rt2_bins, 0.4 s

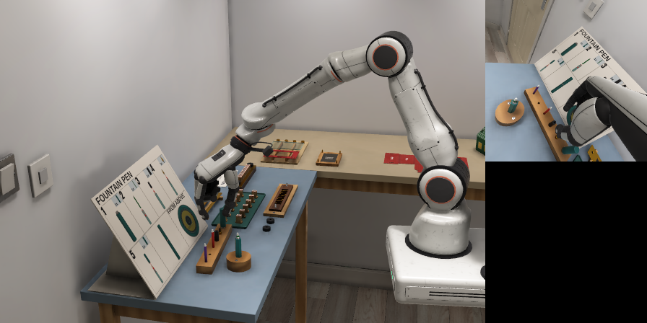R 671 -65 115, 4 1 -100, 89 46 4, 22, tips 21 36 176, 22 97 178, 9 61 105, -14 57 94, -30 56 85. Base. Camera 358 1523 863, 13 -93 -35, -99 -13 -3

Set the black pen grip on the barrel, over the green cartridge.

0 129 129 99 128 128 128 214 128 128 128 128 128 128 128 128 128 128 128 128 128 128 128 128 128 128
